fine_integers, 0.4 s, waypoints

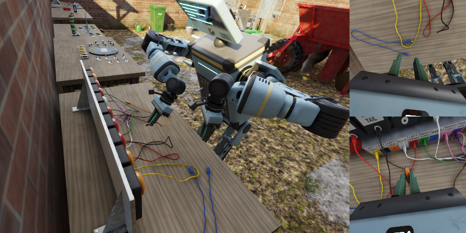R 502 74 149, 56 -1 -83, -1 -100 1, 12. L 381 319 228, 8 -3 -100, -42 -91 0, 32. Base. Camera 782 734 686, -43 -70 -57, -88 47 9
50240,7435,14892,29921,-60,9200,1181,38109,31892,22834,30495,-6800,1330,3178,0,0,0

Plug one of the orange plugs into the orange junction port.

58810,9412,6169,29993,-101,9220,0,38090,31872,22854,30488,-6798,1334,3178,-2,-10,-1
